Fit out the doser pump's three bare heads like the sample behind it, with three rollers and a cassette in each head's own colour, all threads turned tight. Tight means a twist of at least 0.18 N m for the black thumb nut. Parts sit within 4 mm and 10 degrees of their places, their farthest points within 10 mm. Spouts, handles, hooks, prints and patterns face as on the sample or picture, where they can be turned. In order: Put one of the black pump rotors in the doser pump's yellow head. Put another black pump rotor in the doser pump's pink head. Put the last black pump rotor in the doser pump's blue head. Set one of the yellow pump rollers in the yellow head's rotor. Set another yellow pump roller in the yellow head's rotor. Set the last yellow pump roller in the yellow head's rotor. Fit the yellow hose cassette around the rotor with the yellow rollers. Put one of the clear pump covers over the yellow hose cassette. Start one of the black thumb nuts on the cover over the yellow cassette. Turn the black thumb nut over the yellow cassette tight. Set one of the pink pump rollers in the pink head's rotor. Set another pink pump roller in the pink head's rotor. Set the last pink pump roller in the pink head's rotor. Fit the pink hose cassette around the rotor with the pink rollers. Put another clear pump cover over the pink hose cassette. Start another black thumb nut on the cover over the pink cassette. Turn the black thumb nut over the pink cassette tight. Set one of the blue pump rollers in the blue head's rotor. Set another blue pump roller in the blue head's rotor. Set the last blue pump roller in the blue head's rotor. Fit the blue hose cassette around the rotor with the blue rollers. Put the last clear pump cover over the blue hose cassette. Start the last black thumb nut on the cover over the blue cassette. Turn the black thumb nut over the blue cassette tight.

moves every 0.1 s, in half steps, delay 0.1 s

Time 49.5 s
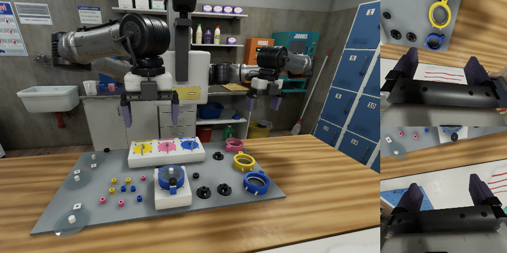C525 R477544345500600500598500518094e411509392 L568556407500600500598500518094e628523461

hold
R500498500 L500498500
R500490500e500490500 L500490500e500490500
R500478500e500478500 L500478500e500478500
R500468500e500468500 L500468500e500468500
R500460500e500462500 L500462500e500462500
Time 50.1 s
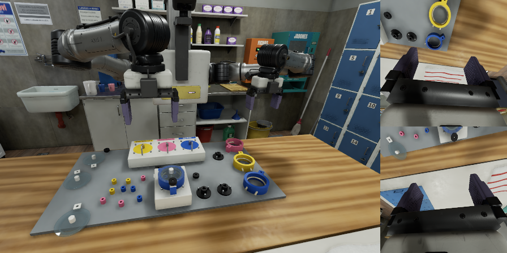C525 R477541345500600500598500518094e411506392 L568553407500600500598500518094e628519461

R500452500e502456500 L500452500e500456500
R500446500e502452500 L500446500e498452498
R500450500e502452500 L500448500e500452500
R500454500e500454500 L500454500e500456500
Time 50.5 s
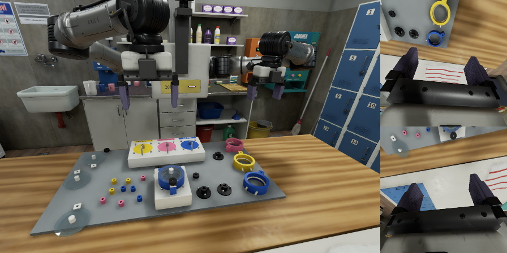C525 R477531345500600500598500518094e412496392 L568542407500600500598500518094e628509461

R500458500e500458500 L500458500e500458500
R500460500e500460500 L500460500e500458500
R500460500e500460500 L500458500e500458500
R500460500e500458500 L500460500e500458500
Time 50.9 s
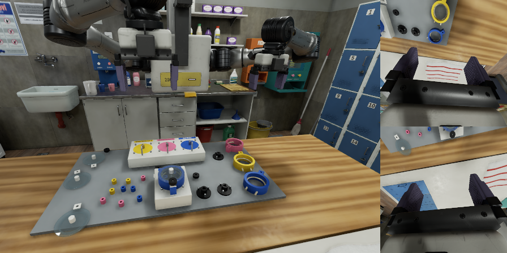C525 R477522345500600500598500518094e412487392 L568534407500600500598500518094e628500461

R500456500e500456500 L500458500e500458500
R500458500e500458500 L500460500e500458500
R500460500e500460500 L500460500e500460500
R500462500e500462500 L500462500e500460500
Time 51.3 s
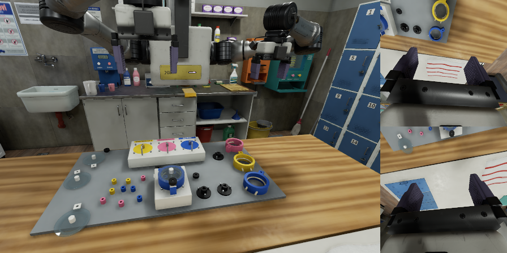C525 R477512345500600500598500518094e412478392 L568524407500600500598500518094e628492461

R500462500e500462500 L500462500e500462500
R500462500e500462500 L500462500e500462500
R500464500e500462500 L500462500e500462500
R500462500e500462500 L500460500e500462500
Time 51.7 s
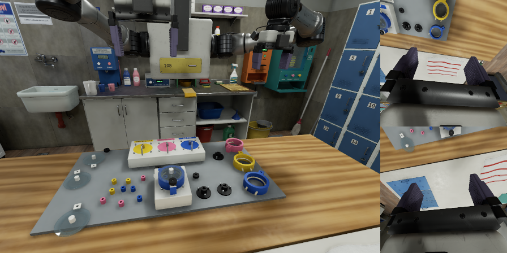C525 R477505345500600500598500518094e412471392 L568517407500600500598500518094e628484461

R500462500e500462500 L500462500e500462500
R500462500e500462500 L500464500e500462500
R500462500e500462500 L500462500e500462500
R500462500e500462500 L500462500e500462500
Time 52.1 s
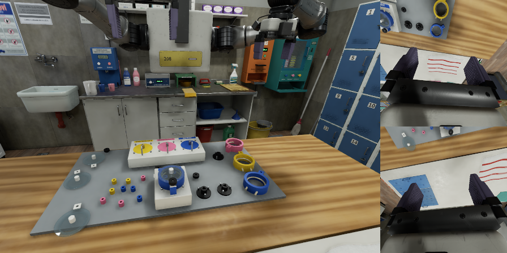C525 R477496346500600500598500518094e412463392 L568508407500600500598500518094e628476461

R500462498e500462500 L500462498e500462500
R500464500e500462500 L500462500e500462500
R500464500e500462500 L500464500e500464500
R500470500e498466498 L500472500e502466500
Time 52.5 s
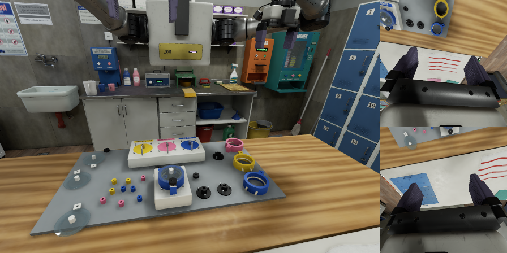C525 R477490345500600500598500518094e412455392 L568501407500600500598500518094e628468461

R500480500e498474498 L500480500e502472500
R500492500
hold
hold
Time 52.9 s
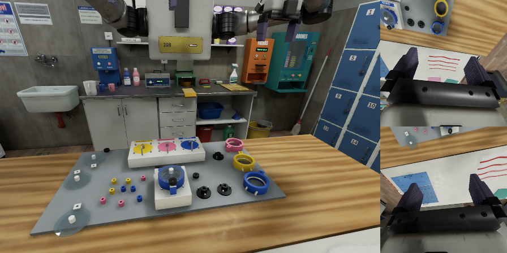C525 R477486345500600500598500518094e411452392 L568498407500600500598500518094e628465461

hold
hold
hold
B500491500
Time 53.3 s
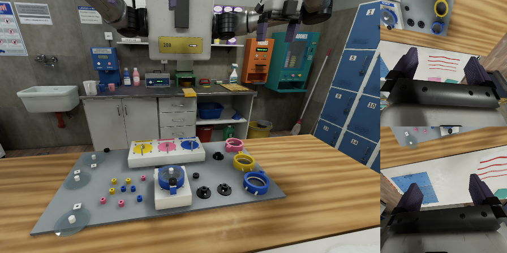C525 R477486345500600500598500518094e411451392 L568498407500600500598500518094e628465461

B500476500
B500461499
B500453499
B500454499
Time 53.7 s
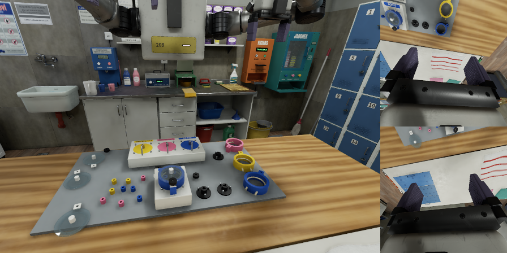C525 R464486343500600500598500518094e398451390 L555498405500600500598500518094e615465459

B500464500
B500481500
hold
hold
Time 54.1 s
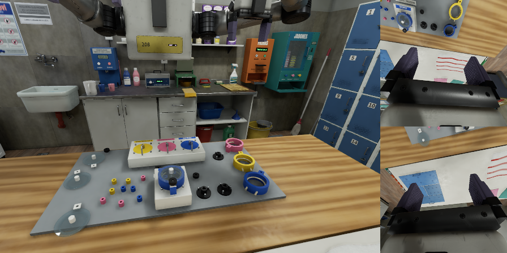C525 R454486341500600500598500518094e388451388 L545498403500600500598500518094e605465457

hold
hold
hold
hold
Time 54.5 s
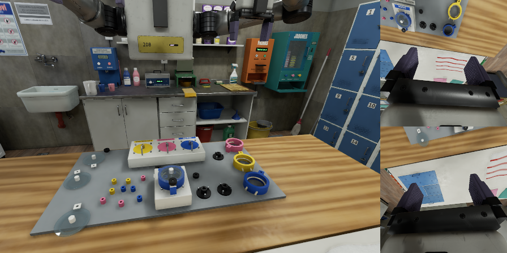C525 R455486341500600500598500518094e389451388 L546498403500600500598500518094e606465457

R500500500 E504501
E515504
E528506
E529506
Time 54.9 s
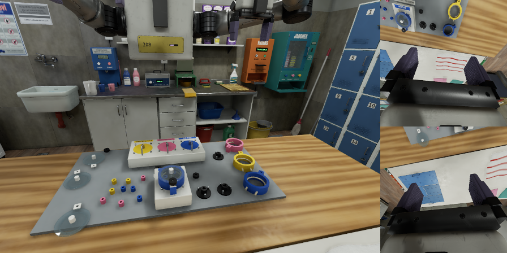C525 R454486341500600500598500518094e389451388 L545498403500600500598500518094e606465457

hold
hold
hold
hold
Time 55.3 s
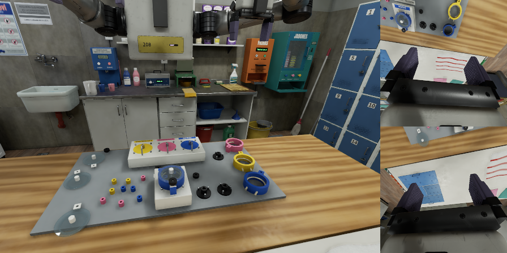C525 R454486341500600500598500518094e389451388 L545498403500600500598500518094e606465457

hold
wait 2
L495518493
L488540486
L480568478500502500500
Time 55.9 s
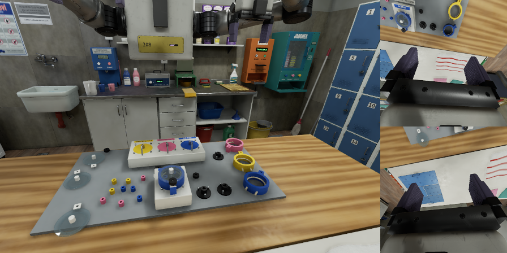C525 R454486341500600500598500518094e389451388 L544503401500600500598500518094e605466455

L474584473500502500460
L473596469500502500460
L472598466500502500460e483536462
L472600466e477536459
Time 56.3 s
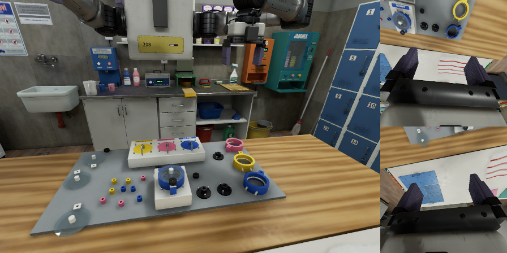C525 R454486341500600500598500518094e389451388 L538523394500600501599500516091e602474448

L471598468498502500500
L471598468498502500460
L471598468500502502460
L472600466500502502468
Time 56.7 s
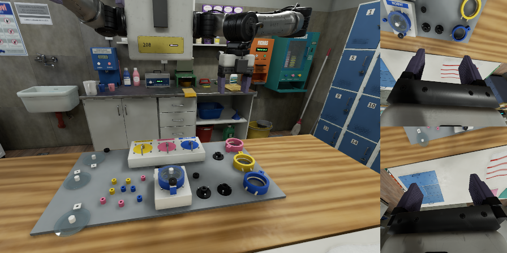C525 R454486341500600500598500518094e389451388 L533541388500600500599500515060e596483439

L471598468
L471598468498502500500e460546462
L474598467498504500500e458544464
L474598467
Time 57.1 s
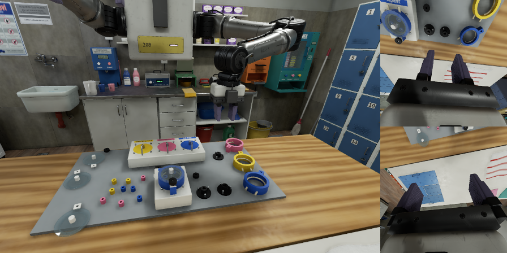C525 R454486341500600500598500518094e389451388 L526564381500600500599500513037e588493432

L473600469500502500500
L471600468
L473600469500502500500
L473598469e442554475
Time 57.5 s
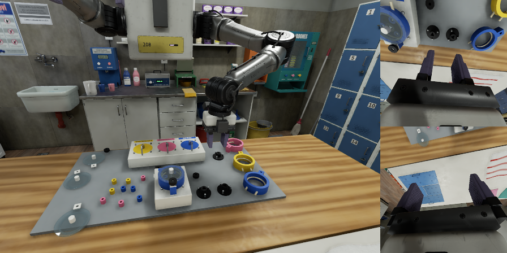C525 R454486341500600500598500518094e389451388 L521583375500600501599500512037e578506426

L475600469498502500500e441552479
L475598471e436554482
L478594476
L485574483500502500500
